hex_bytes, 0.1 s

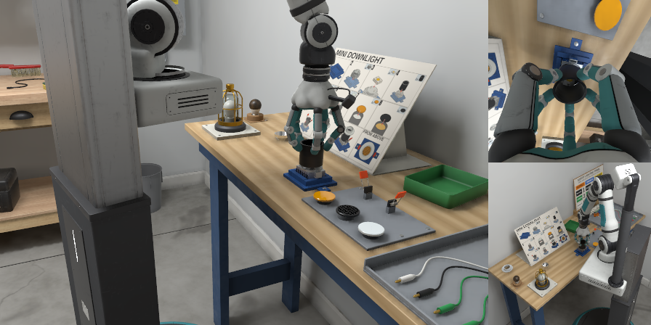R 160 311 940, 1 100 0, -95 1 30, 51, tips 0 -33 146, 31 -11 146, 20 27 147, -20 27 146, -31 -10 147. Base. Camera 405, 0 36 93, 100 0 0

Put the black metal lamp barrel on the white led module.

8097F9805800800800C61800800800800800800800800800800800800800800800800800800
